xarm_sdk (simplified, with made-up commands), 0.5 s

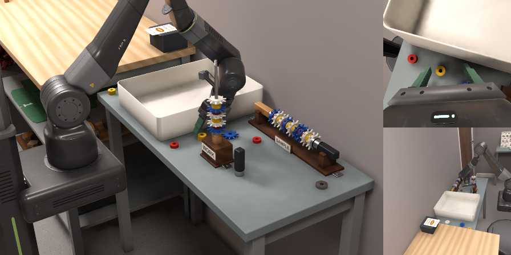R 496 -26 46, -16 44 -88, 94 35 0, 80. Base. Camera -380 -1478 979, 43 76 -49, 86 -51 -4
arm.set_servo_cartesian([495.7, -25.9, 46.4, 179.7, -28.0, 110.4])
arm.set_gripper_position(621)
base.move(0.0, 0.0, 0.0)

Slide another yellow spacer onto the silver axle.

arm.set_servo_cartesian([496.4, -25.9, 40.9, 179.7, -27.9, 110.4])
base.move(0.0, 0.1, 0.0)
